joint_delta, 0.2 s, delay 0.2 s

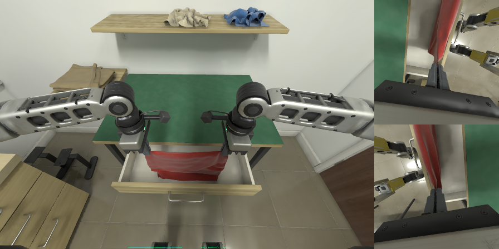R joints 70 44 -84 122 76 -87 -12, 341 -123 948, -3 7 -100, 100 -1 -3, 3. L joints 68 45 -82 122 76 -88 -16, 344 134 947, -4 -7 -100, -100 1 4, 3. Torso joints 481. Base. Head 0 50. Camera 117 0 1349, 64 0 -77, 0 -100 0

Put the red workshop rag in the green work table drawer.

R485471490400468535433498 L497470478398475547433499 B500500500
